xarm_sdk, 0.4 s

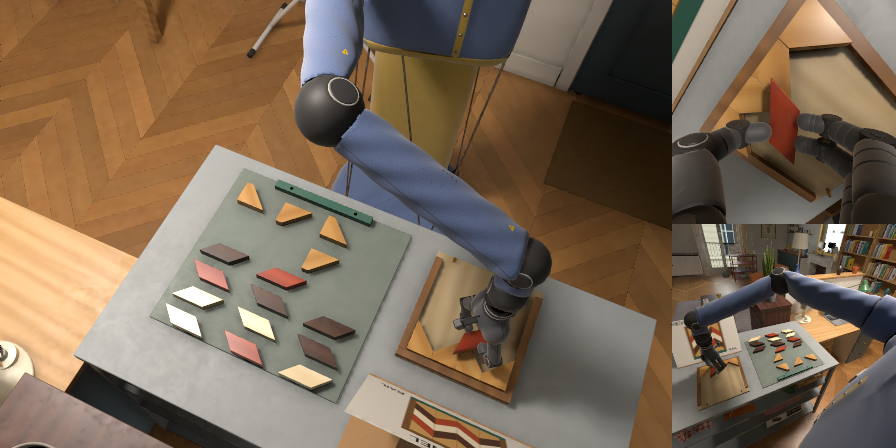R 794 198 67, 1 -1 -100, -92 -39 0, 28, tips 0 -26 159, 15 24 160, -15 24 160. Camera 1303 -52 1411, -48 -7 -88, -18 98 2
arm.set_servo_cartesian([793.7, 198.1, 67.0, -179.8, -0.4, -67.3])
arm.set_gripper_position(158)
arm.move_thumb(0.0, -26.4, 158.7)
arm.move_index(15.2, 24.3, 160.5)
arm.move_middle(-15.2, 24.4, 160.1)

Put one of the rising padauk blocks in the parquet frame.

arm.set_servo_cartesian([802.4, 258.0, 67.2, -179.5, -0.3, -60.1])
arm.set_gripper_position(76)
arm.move_thumb(0.0, -20.4, 155.7)
arm.move_index(15.2, 19.5, 159.1)
arm.move_middle(-15.2, 19.5, 157.9)
